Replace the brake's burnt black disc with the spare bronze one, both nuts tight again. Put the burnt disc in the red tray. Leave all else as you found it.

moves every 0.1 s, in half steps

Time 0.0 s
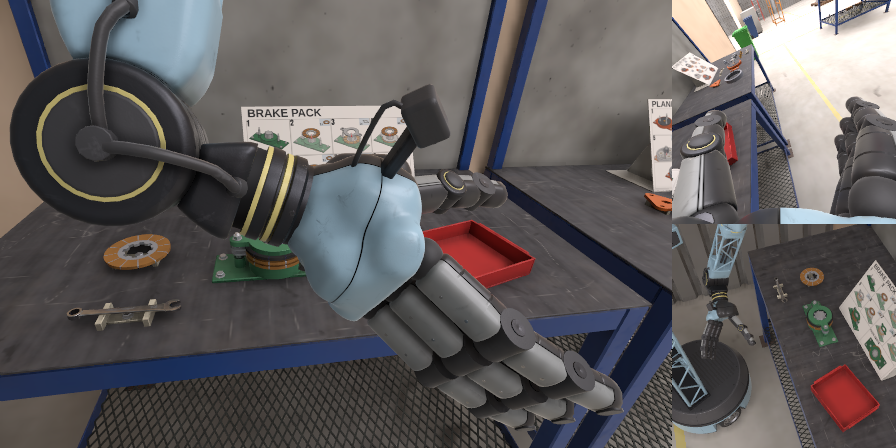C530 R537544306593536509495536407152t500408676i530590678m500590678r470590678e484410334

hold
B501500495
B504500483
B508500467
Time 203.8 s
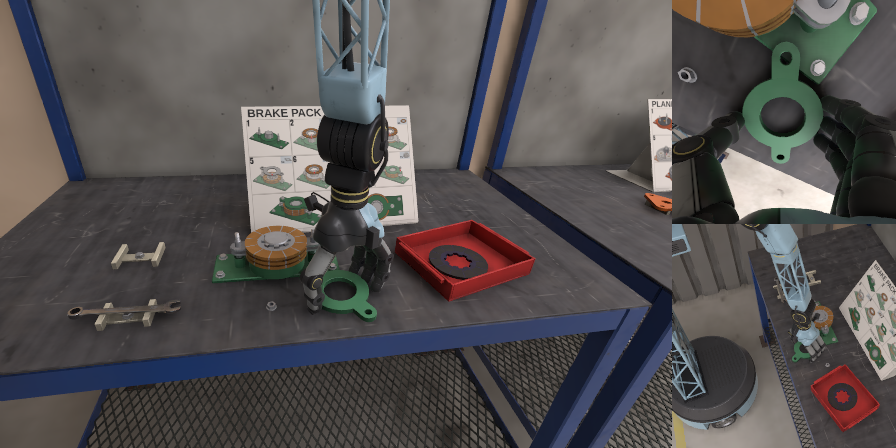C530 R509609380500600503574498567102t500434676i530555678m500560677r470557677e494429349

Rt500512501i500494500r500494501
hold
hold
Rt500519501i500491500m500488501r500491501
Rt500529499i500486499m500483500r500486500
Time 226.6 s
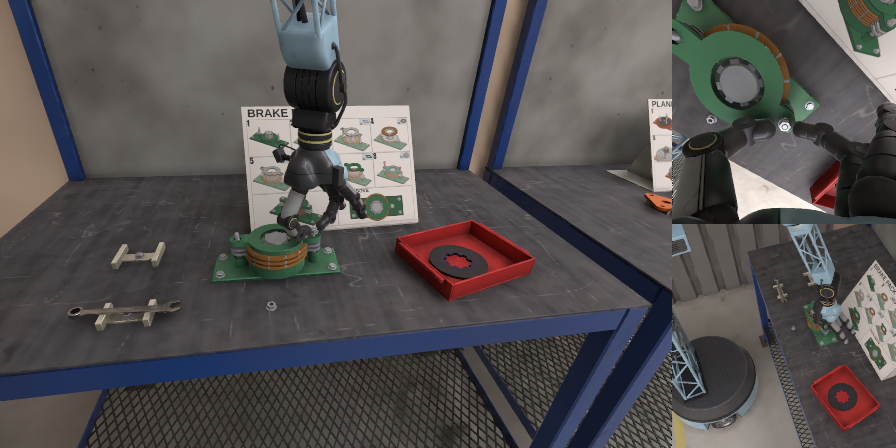C530 R494595405500600500557500582020t500478658i530621660m500521660r470621660e474422357

R500500500500384500500t500501500i500505496m500499500r500505496e555502476
R500500500500384500500t500504500m500496500
R500500500500386500500t500504500m500495500
R501500502501396502500t500504500
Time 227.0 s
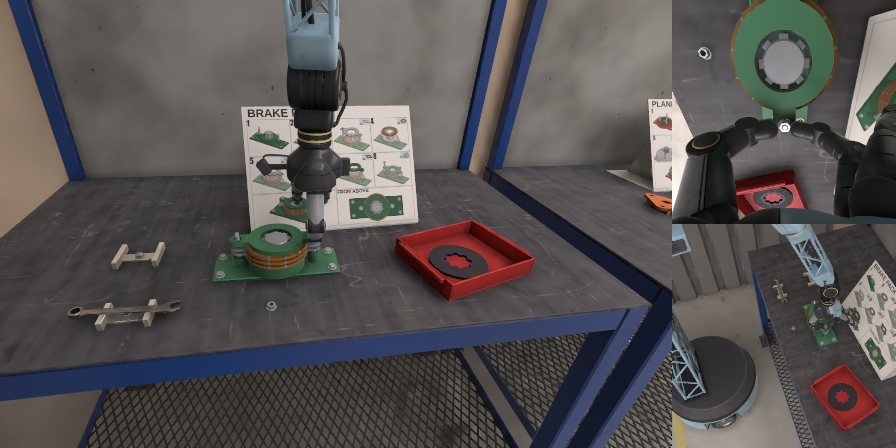C530 R494595405500600500488500599014t500480658i530624658m500518660r470624657e485423352

R500500500501414502500t500504500m500500501
R502498499500462500500m500501500
R499498498500512500500t500503500
R498500501500564500500t500500499m500496498r500499501
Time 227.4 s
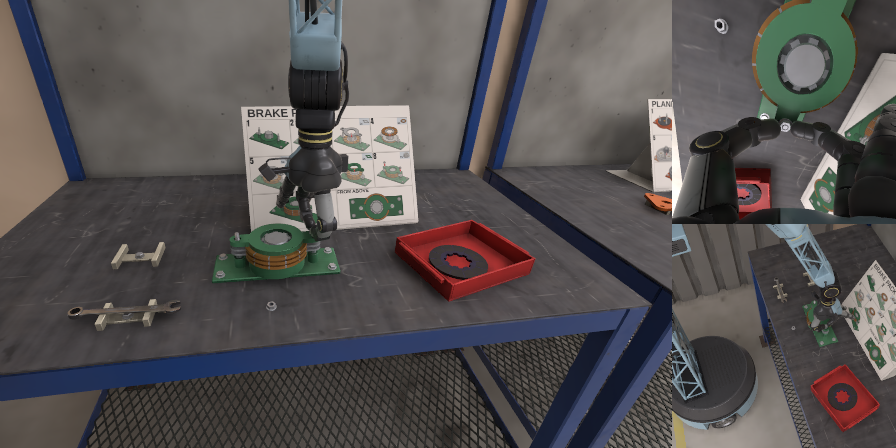C530 R494594405500600500462500593011t500484658i530624658m500518660r470624657e489424350

R498502501500598500500t500501498i500497502m500492497r500494505
R500500500500616500500t500503497i500493506m500490495r500493506
R499500498500618500500i500491508m500492496r500492506
R499500498499618498500t500504498i500493506m500492497r500492506
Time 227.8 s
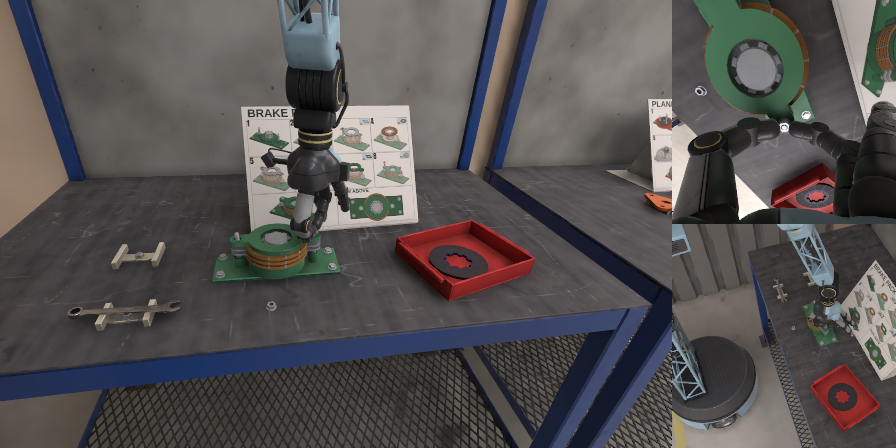C530 R494595405500600500540500591009t500483657i530615666m500516660r470617663e480422354

R499500498497616499500i500494504r500492506
R499500498498616501500i500495503r500492505
R499502498500616500500t500505498i500497502m500491496r500492505
R501502497499618498500r500492505
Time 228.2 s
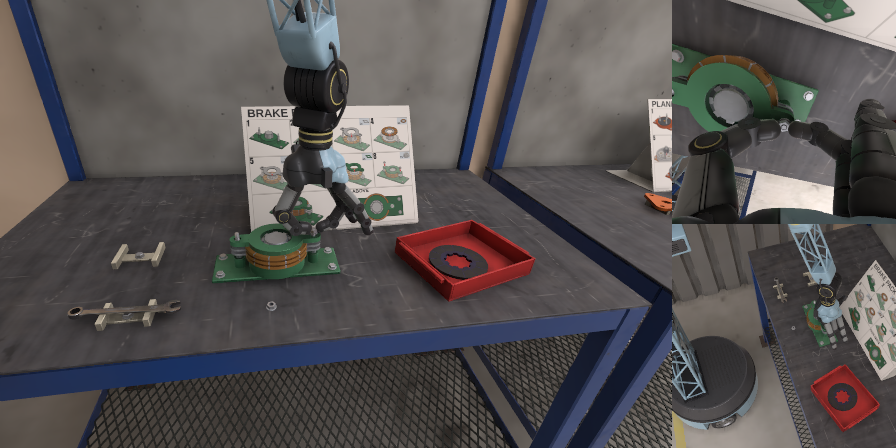C530 R494594406499600500595500532008t500484657i530605672m500515660r470607670e470422359

R499502498499618498500i500503498r500492505
R499502498499616498500r500492504
R499502498500616500500r500493503e456510516
R501502497498616501500
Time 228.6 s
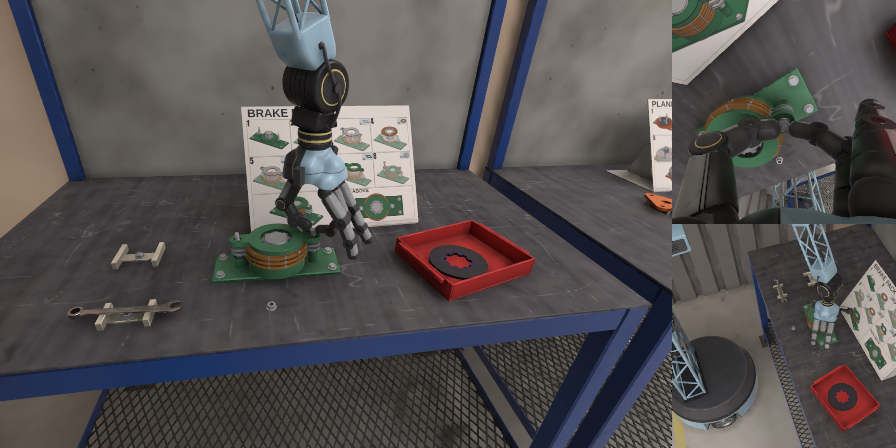C530 R494594405500600500587501451008t500484657i530605672m500515660r470597675e459423362

R501502497498616501500r500497502
R500502500499604498500
R500502500499586498500t500503498i500502498m500493496
R501504497499538498500t500501500i500501499m500499500r500500499
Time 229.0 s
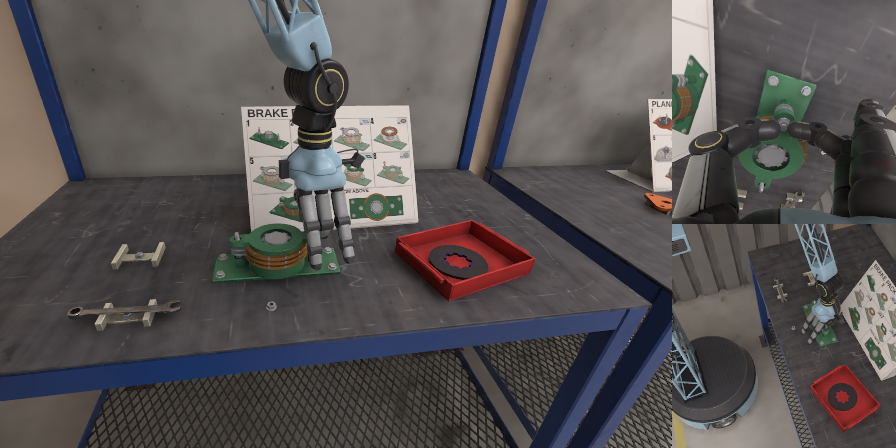C530 R494594406500600500536500407006t500484657i530603673m500514659r470595676e449426365

R501504497500488500500t500499500i500501500m500502501r500501499
R501504497500438500500
R501504497500406500500t500498501m500503501
R499504498500386500500
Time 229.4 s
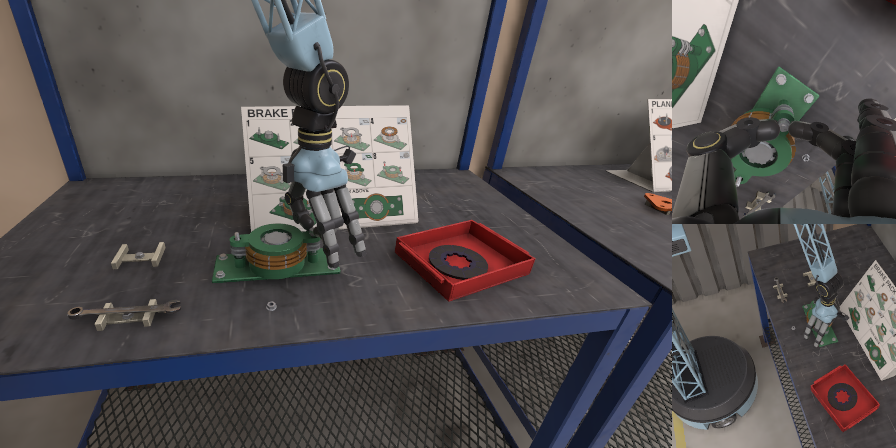C530 R494594406500600500573500432011t500482657i530604672m500516660r470596675e453425364

R501502497500380500500t500496500m500504500r500502499
R501500497500378500500t500495501m500504500
R500500500501378502500
R498500501501380502500i500508495m500501500r500511494
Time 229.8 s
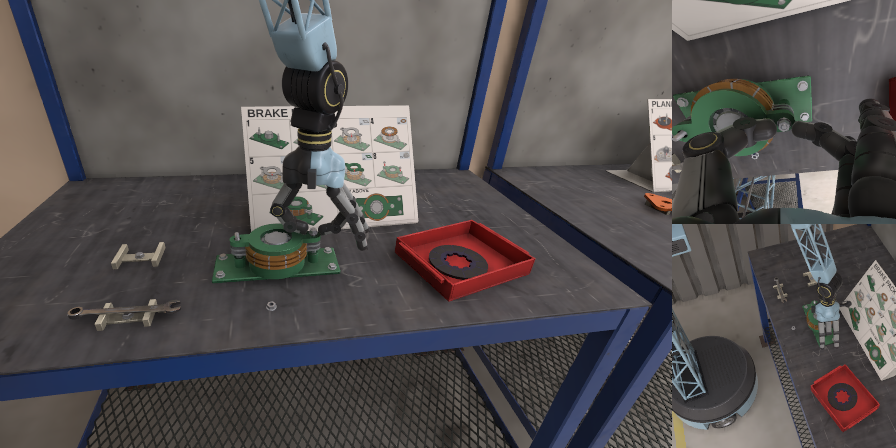C530 R494595405500600500599500510019t500478658i530605672m500520660r470598675e464423361

R500500500501382502500t500499500i500514490r500518489
R500500500500382500500i500511492r500519488e555500480
R501498502500382500500i500506495r500515489
R500498500501384502500i500505496r500509493
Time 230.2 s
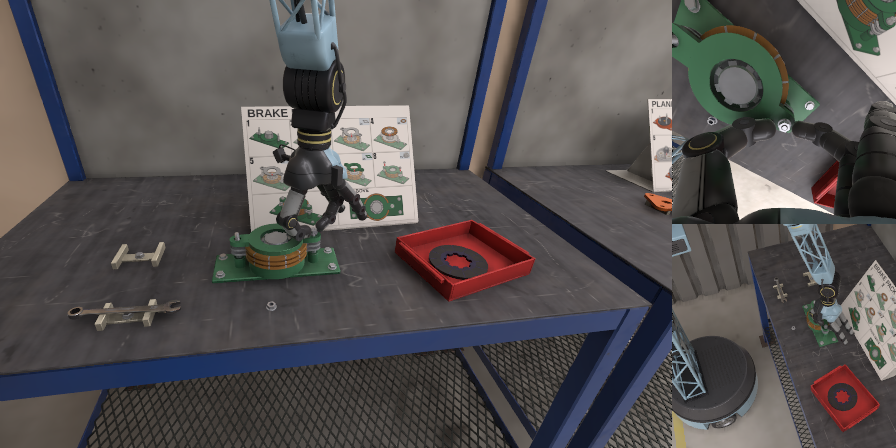C530 R494595406500600500559500581019t500478657i530615665m500520660r470619661e474422357

R502498499501384502500t500501501i500510492m500499500r500507495
R502500499501384502500t500504501m500495500
R500500500500384500500t500505500m500495500
R500500500500396500500t500505500m500495500
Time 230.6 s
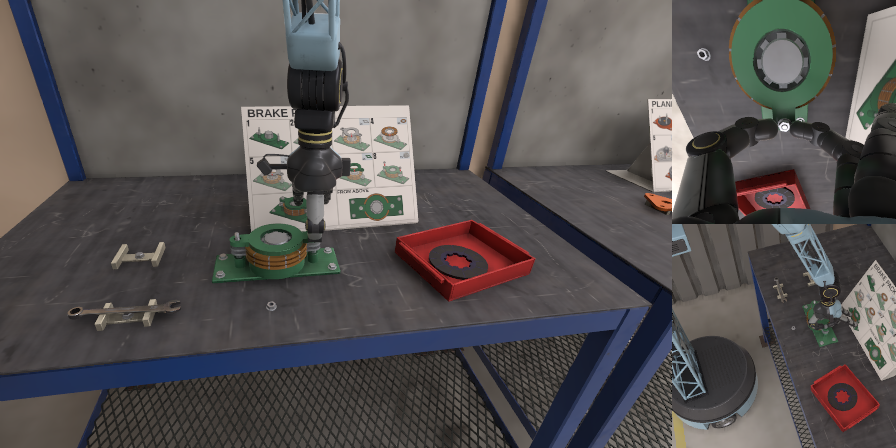C530 R494595406500600500480500598012t500481658i530622659m500517661r470625657e484423353

R499500498500412500500t500504500m500500499
R499500498501456502500t500503500m500500499
R500500500501506502500t500499499m500497498
R500500500500560500500t500500498i500501499m500493497r500497502
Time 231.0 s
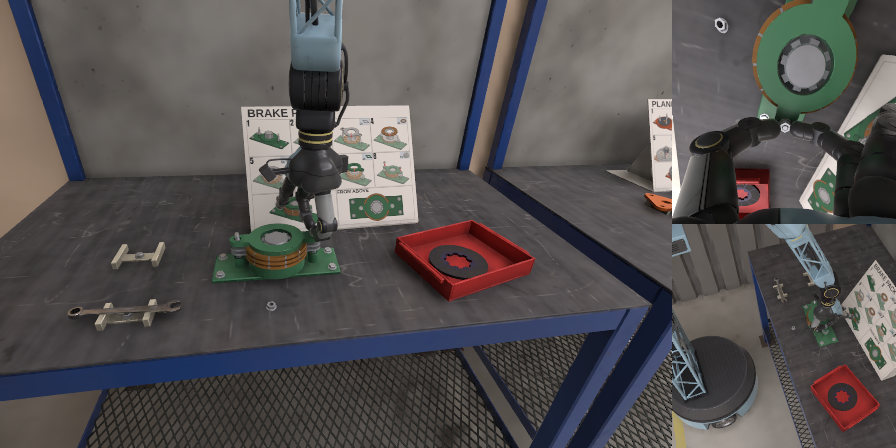C530 R494595405499600500461500592011t500483658i530622659m500517660r470625657e489424350

R500500500499596498500t500502497i500497503m500490496r500493506
R499500498500614500500t500504497i500492506m500489495r500493506
R501500497500618500500t500504498i500491507m500490496r500492506
R501500497500618500500i500492506r500492506
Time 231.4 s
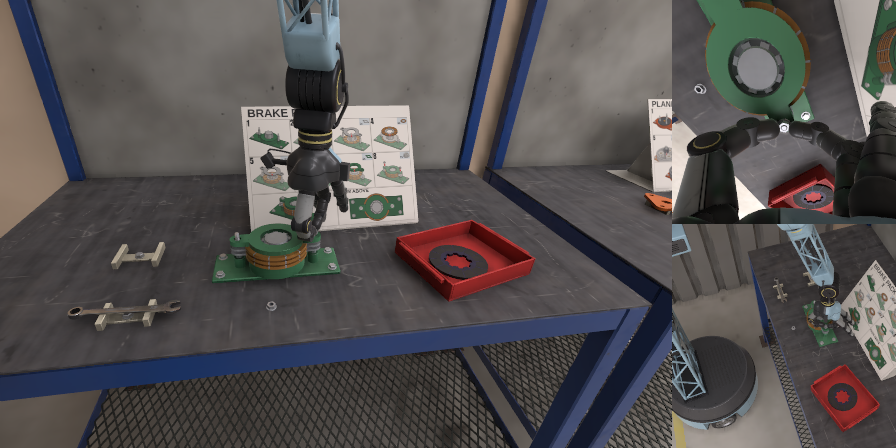C530 R494595406500600500538500592010t500482657i530614666m500516660r470615665e480423355

R501500497497618499500i500492505r500492506
R499500498497618499500i500492505r500492505
R499500498500618500500i500493504r500492505e455502518
R497500499500618500500i500492504r500492505
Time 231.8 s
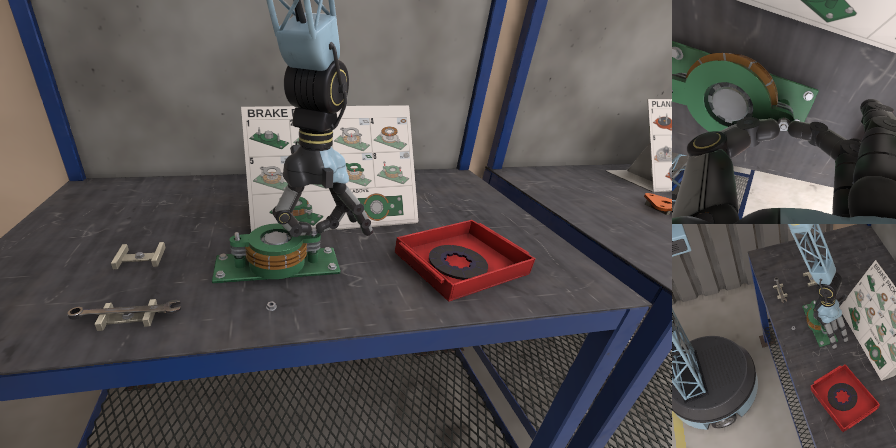C530 R494595405499600500594500533009t500482658i530605672m500515660r470606671e470422359

R499502498499616498500i500493504r500492505
R499502498497616499500i500494503r500494503
R497502499499616498500i500495502m500492496r500497501
R500502500499618498500
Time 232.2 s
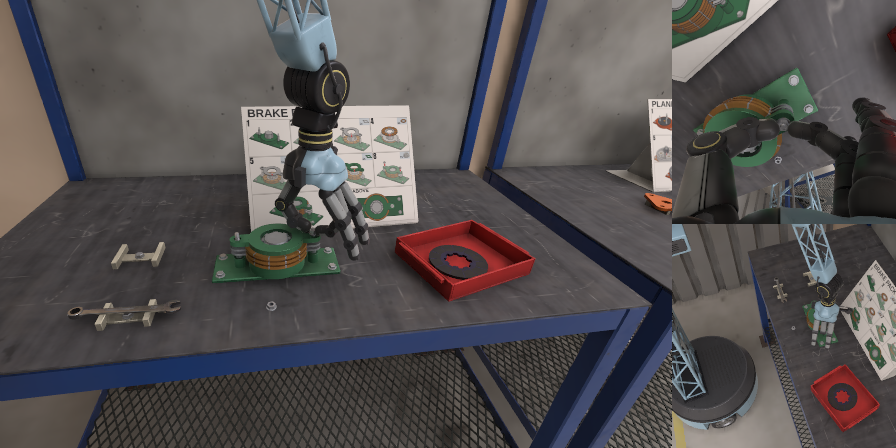C530 R494595405500600500588500453009t500482658i530597675m500515660r470599675e460424362

R500502500499616498500i500497501r500497501
R500502500500606500500e457514513
R500502500500590500500r500496502
R502502499499556498500
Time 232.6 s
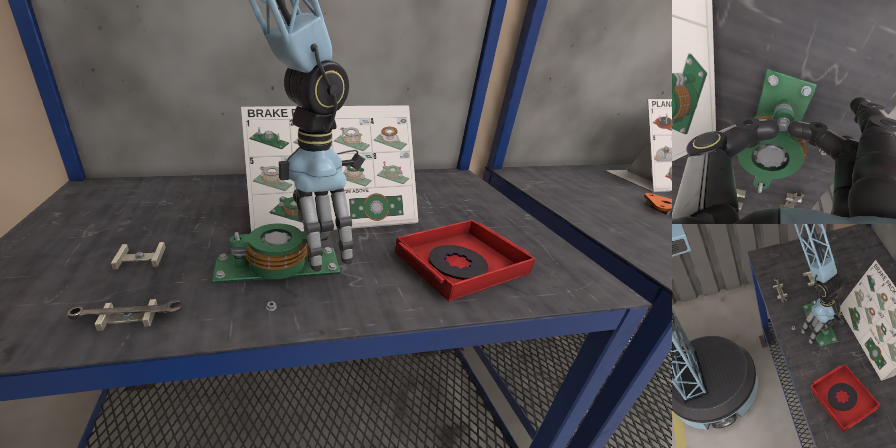C530 R494595405499600501536501407009t500482658i530595676m500514660r470595676e450426365

R502502499499522498500
hold
hold
R502502499498482501500t500503499m500495498
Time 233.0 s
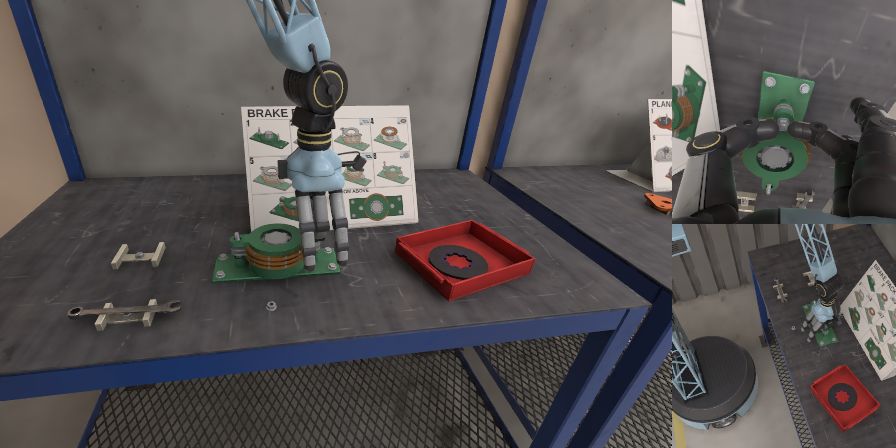C530 R494595405500600500532500405009t500482658i530595676m500514660r470594677e448427365

R502502499500462500500t500501500m500499500
R502502499500430500500t500499500m500501500
R502502499500402500500
R500502500500386500500t500499500m500501500
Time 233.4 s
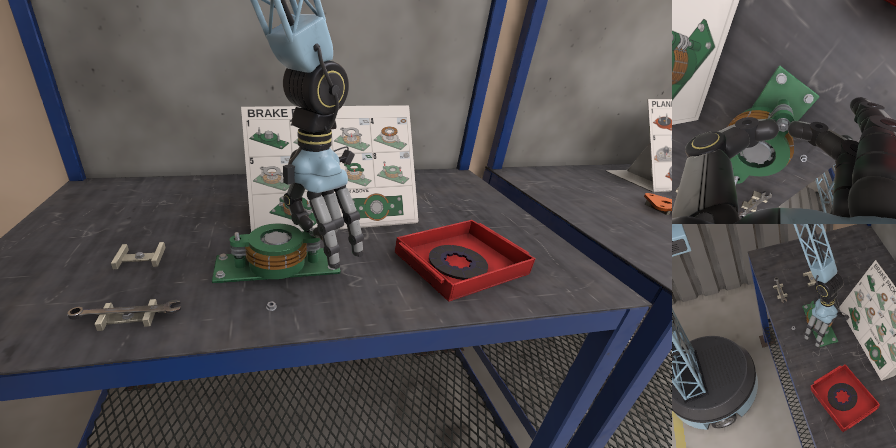C530 R494595405500600500576500435011t500481658i530595676m500515660r470594677e453425364

R500500500500382500500t500498500m500502500
R500498500501382502500t500496500m500504500
R501498502501382502500
R501498502501382502500t500498500e562494479
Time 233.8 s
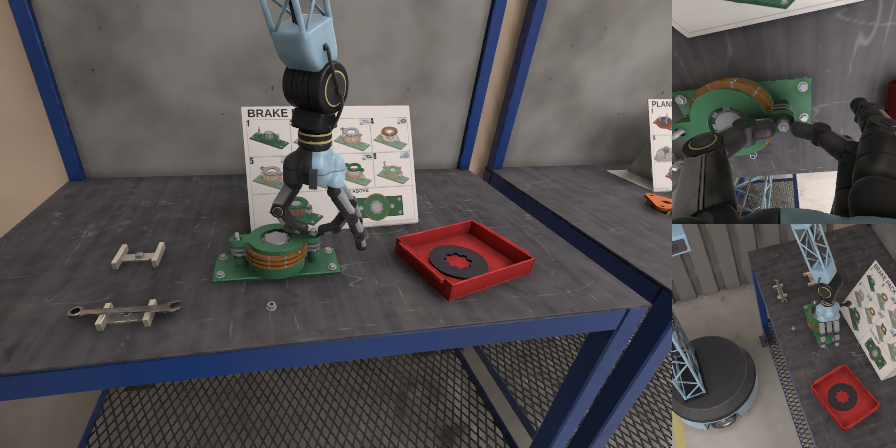C530 R494595405500600500599500513018t500478658i530595676m500519660r470594677e464423361

R500498500501382502500i500514493r500515492
R502498499501384502500t500501500i500520489r500522487
R501500497501384502500i500520488r500522486
R500500500500384500500i500515489r500515489
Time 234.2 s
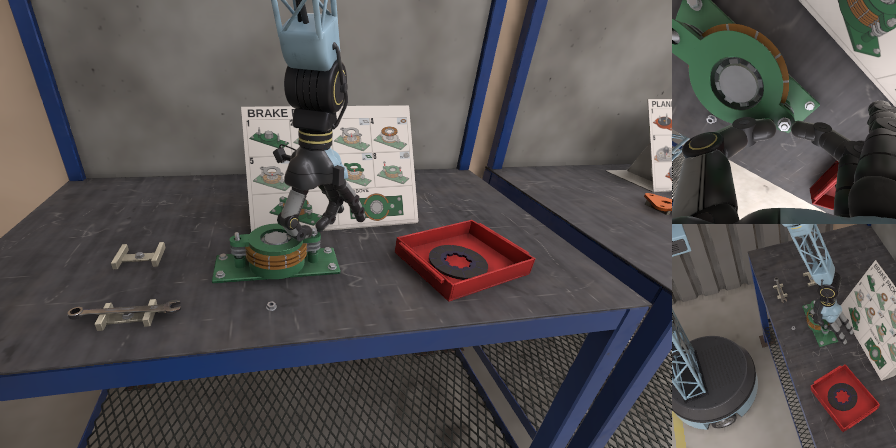C530 R494595405500600500557500582018t500478658i530615665m500519660r470616664e475422357

R500500500502384499500t500502500i500512491m500498500r500511491
R498500501501384502500t500505500m500495500
R499500498501386502500m500495500
R502500499500396500500t500504500m500495500
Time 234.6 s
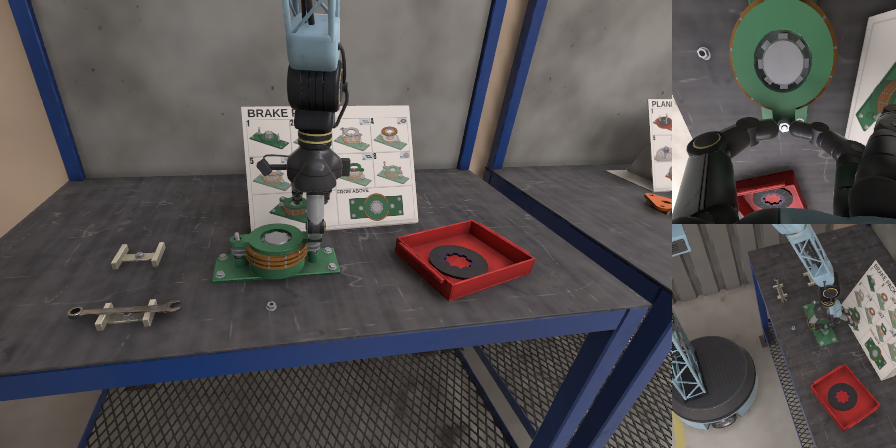C530 R494595406500600500479500598011t500482658i530624658m500516661r470624657e484423353

R502500499500414500500t500504500m500500499
R499500498500460500500
R499500498500512500500t500500499m500495497r500499501
R498500501500564500500t500501498i500497502m500491496r500494506
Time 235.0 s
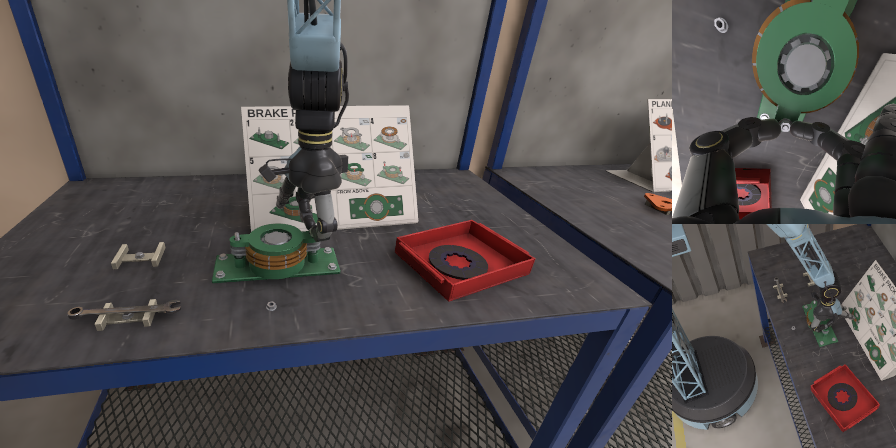C530 R494595405500600500462500593010t500484658i530624658m500517660r470624657e488424351

R498500501500598500500t500502498i500492506m500488495r500493506e468494516
R499500498500616500500t500503498i500490508r500492506
R501500497500618500500i500494505r500492506
R501500497500618500500i500497502r500492506
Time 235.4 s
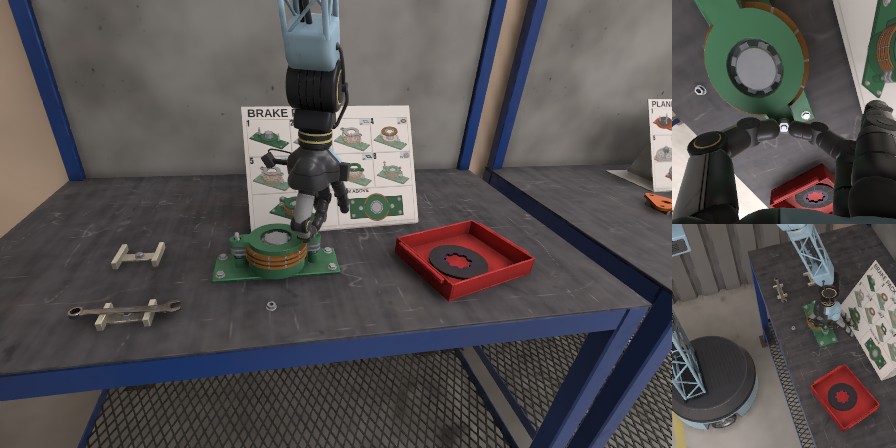C530 R494595406500600500540500592009t500483658i530611669m500515660r470614665e480423355

R499500498500618500500t500504498i500498501r500492505
R499500498498618501500r500492505
R499500498497618499500i500496502r500492505
R499500498499618498500t500504497i500495503r500492505
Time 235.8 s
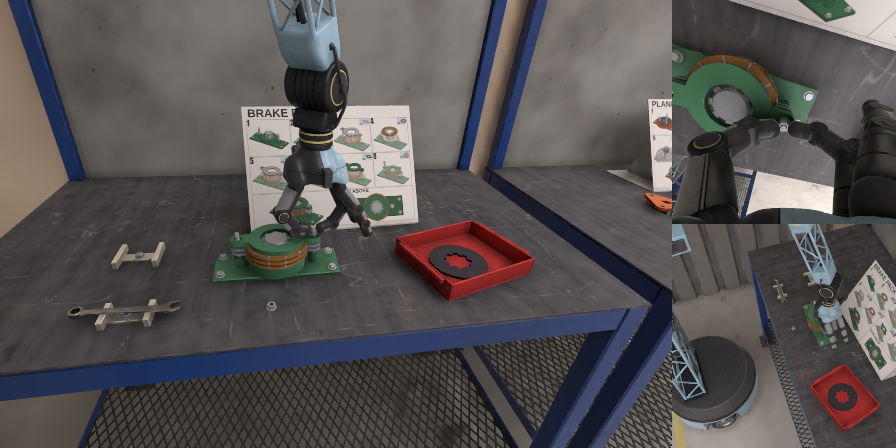C530 R494595406499600500595501531009t500483658i530606671m500515660r470604672e470423359

R499500498499616498500i500494503m500491496r500492504
R499502498500616500500i500494503r500495502
R499502498500616500500t500505498r500496501
R499500498499618498500i500495502r500496501
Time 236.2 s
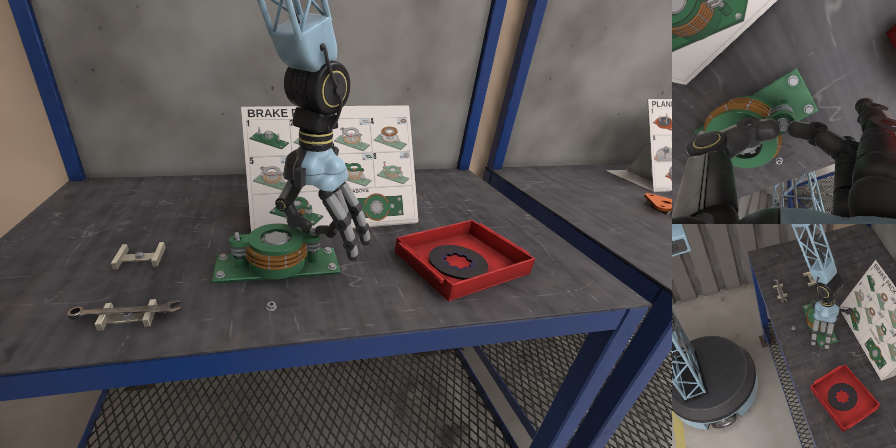C530 R494595405499600500592501460009t500483657i530601674m500514660r470597675e460424362

R499502498497616499500
R499502498497604499500i500495502
R500502500499584498500t500504498i500498501m500493497
R500502500500538500500t500502499i500501500m500497499
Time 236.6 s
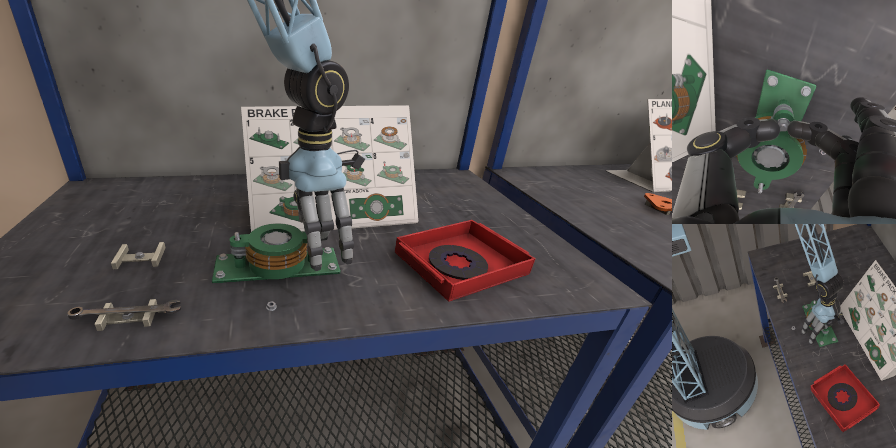C530 R494595405500600500537500407009t500483657i530596676m500515661r470594676e449427365

R500502500500488500500t500499500i500502499m500501500r500501500
R502502499500438500500e536490491
R502502499502406499500t500499500m500501500
R502500499502388499500t500498500m500501500
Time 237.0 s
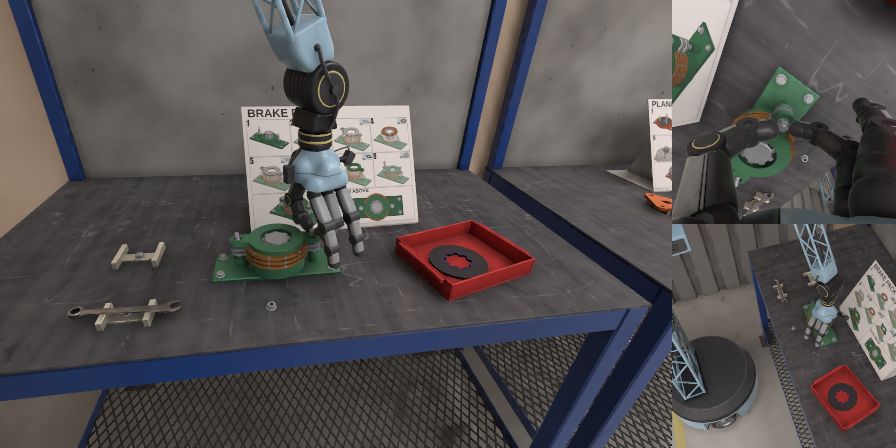C530 R494595405500600500574500433011t500482657i530597675m500516661r470595676e454425364

R499500498500384500500t500497500i500502499m500503500r500501499
R498500501500382500500t500495501m500504500
R499500503501382502500
R500498500501382502500t500499501i500512493r500512494
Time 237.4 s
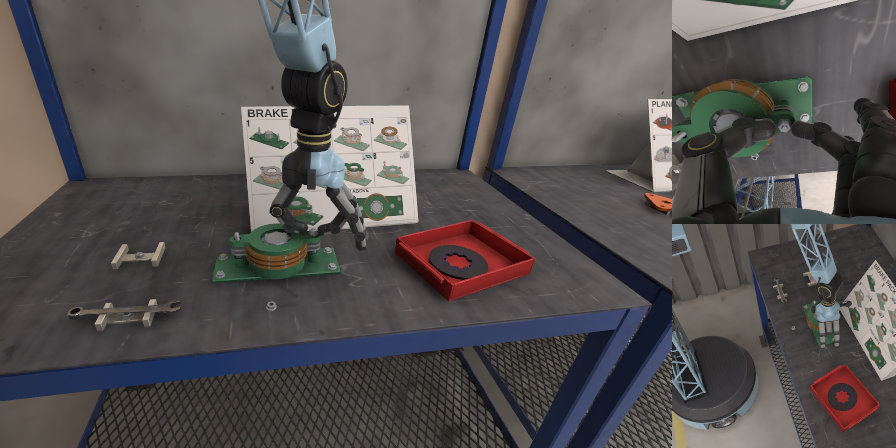C530 R494595405500600500599500511019t500477658i530599674m500519661r470597675e464423361

R502498499501384502500i500519489r500519489
R500498500501384502500i500519487m500500499r500517490
R500500500500384500500i500513490r500516489
R502500499500382500500r500511492
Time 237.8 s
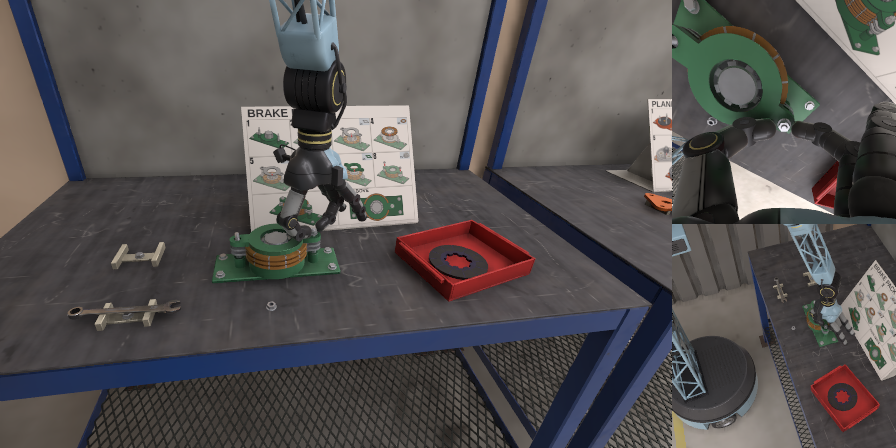C530 R494595405500600500559500581018t500478658i530618663m500519660r470619662e474422357

R499500498500382500500t500501500i500507494m500499500r500508493
R502500499501384502500t500505500m500495500
R500500500501386502500e560508473
R502500499501396502500t500505500m500495500
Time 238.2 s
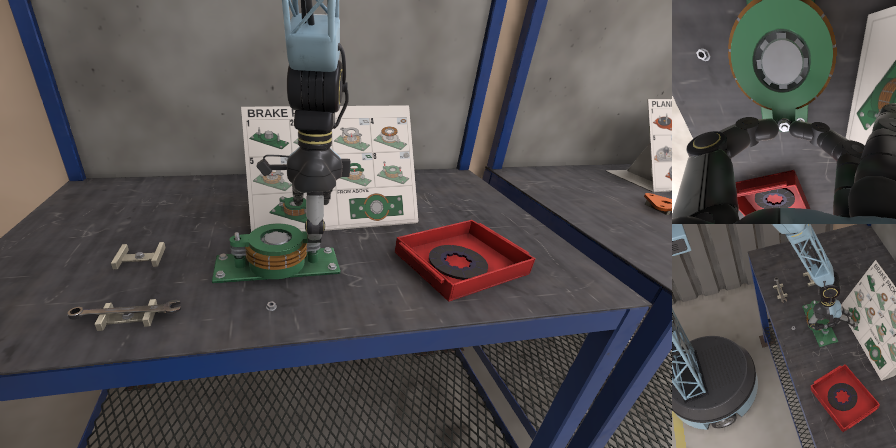C530 R494595406500600500481500598011t500482658i530623658m500516660r470624657e484423353

R500500500500412500500t500504500i500502498m500500499r500501500
R499500498500456500500t500499500m500499500
R497500499500506500500t500500499i500500499m500495498r500498502
R499500498500558500500t500502498i500497502m500492497r500494505
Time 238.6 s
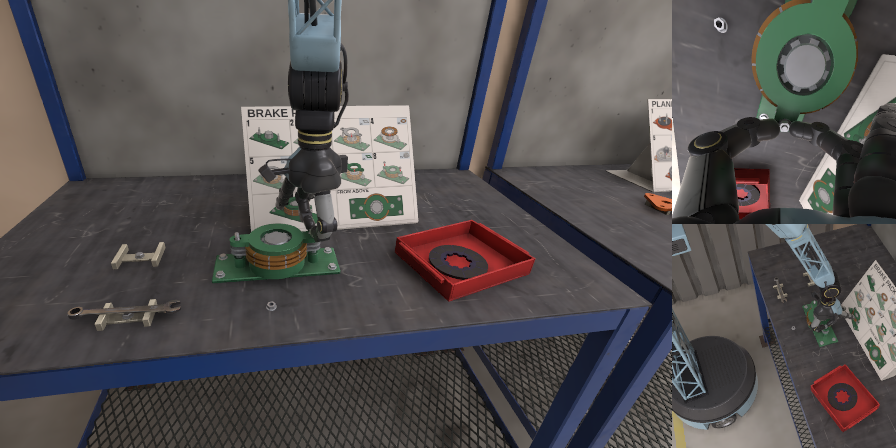C530 R494595406500600500461500592010t500483658i530621660m500516660r470624658e489424351

R500500500500596500500t500504497i500494505m500490495r500493506
R499500498500616500500i500494505r500492506
R499500498500620500500i500495504r500492506
R501500497500618500500t500504498i500496503r500492506
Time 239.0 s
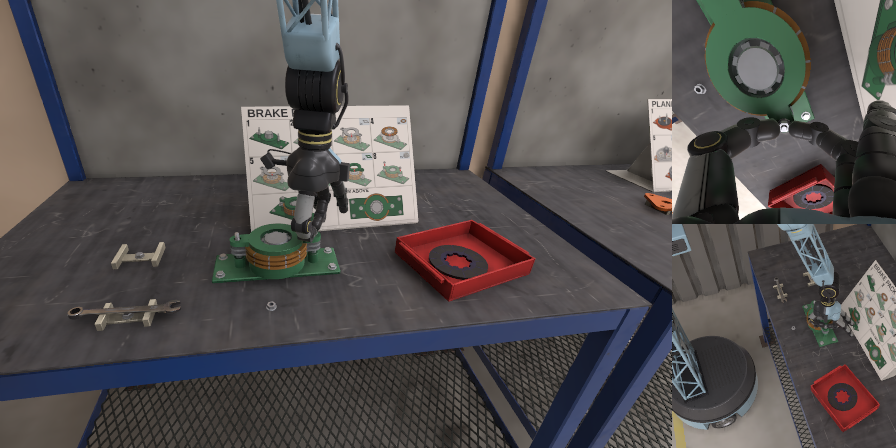C530 R494595406500600500538500592009t500483657i530612667m500516660r470614665e480423355

R501500497498618501500i500496503r500492505
R501500497497618499500r500492505
R499502498497618499500i500498501r500492505
R499502498499618498500r500492505
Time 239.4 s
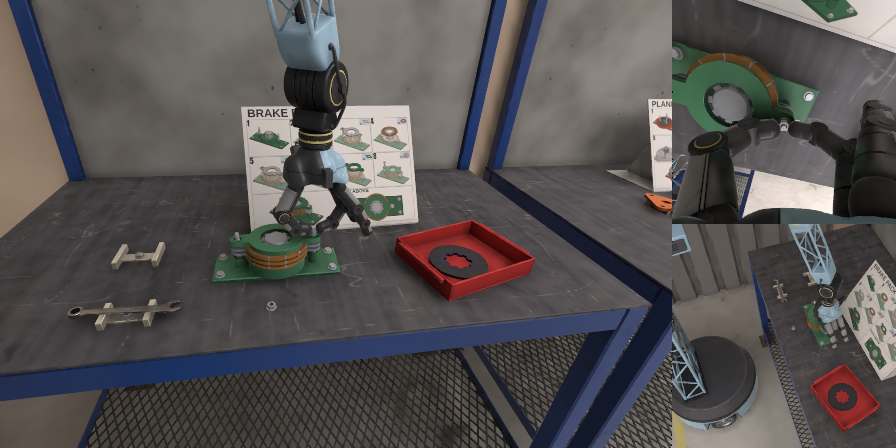C530 R494595405499600500594501533009t500483657i530608670m500515660r470605671e470423359

R499502498500616500500i500499500r500492505
R499502498500616500500i500496502r500494503
R499502498499616498500i500494503e450510517
R499502498497618499500i500494504m500492496
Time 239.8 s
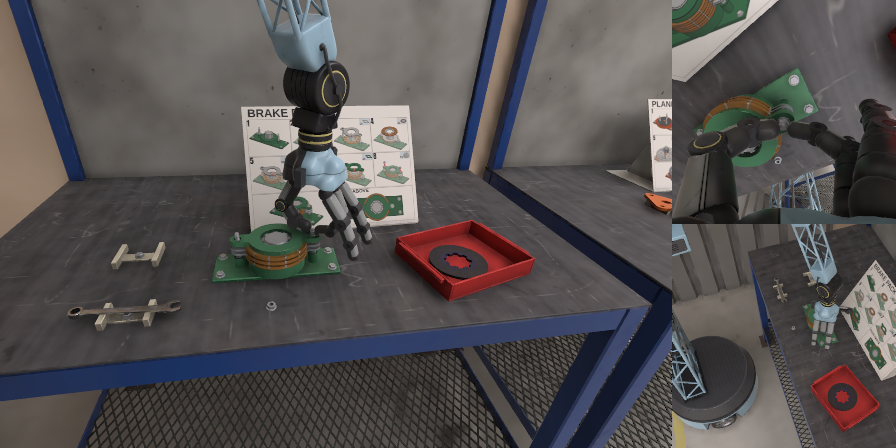C530 R494595405500600500588500453007t500483657i530603672m500514659r470597675e460424362

R500502500499616498500i500494503m500492497r500498501
R501502502499606498500
R501504502499590498500t500502500i500500499m500497500r500501499
R501504502500558500500i500503498r500506497
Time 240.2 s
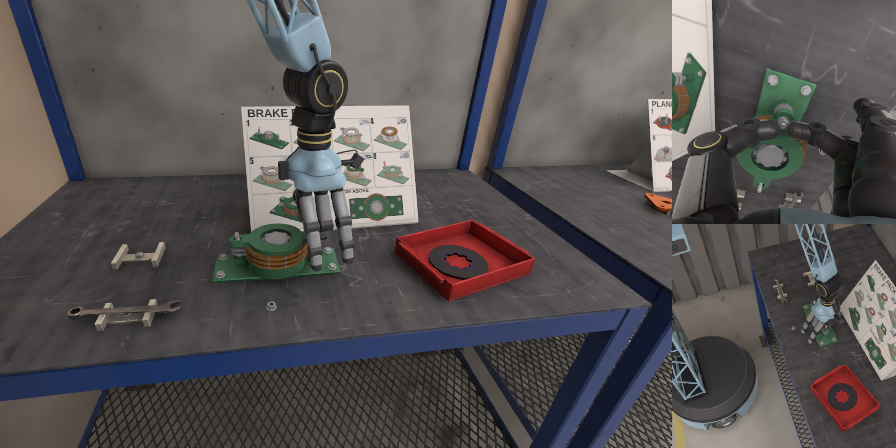C530 R494594405500600500536500407006t500483657i530600674m500513659r470597675e449426365

R503504501500524500500i500506496r500509495
Ri500506496m500497499r500509495
Rt500502499i500506497r500506496
hold
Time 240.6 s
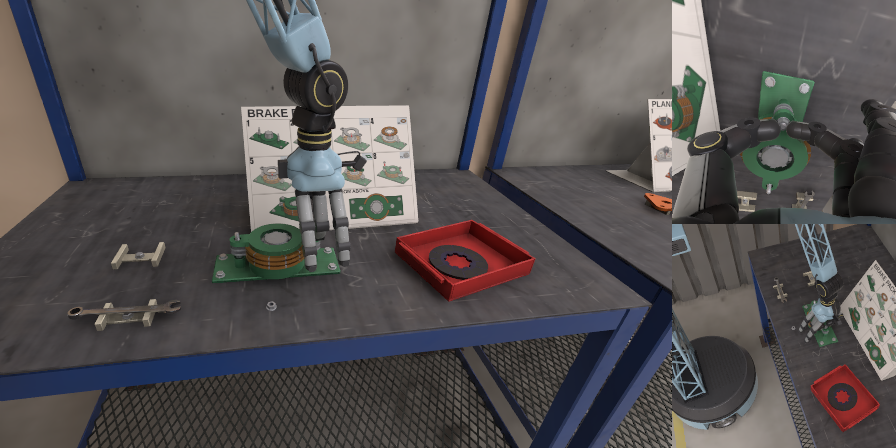C530 R494594405500600500531500405006t500483657i530607670m500513659r470606670e448427365

R500500500500500500500i500503499r500503498
hold
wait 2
R500500500500500500500
hold
